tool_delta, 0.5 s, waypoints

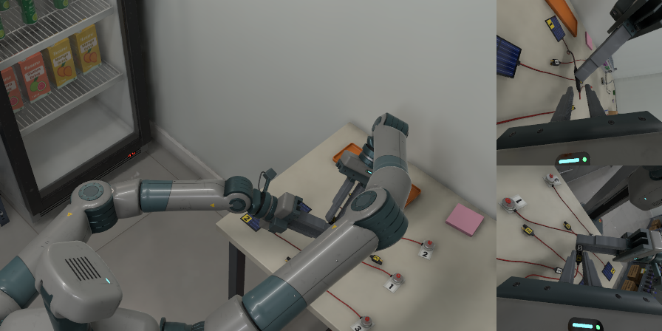R 253 1369 1025, -45 78 -42, -89 -44 13, 16. L 240 1385 987, 89 44 -12, 41 -89 -20, 30. Camera 1451, 2 75 66, 100 -3 0

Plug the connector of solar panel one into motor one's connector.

R537476499515507500484 L494502456500503500500
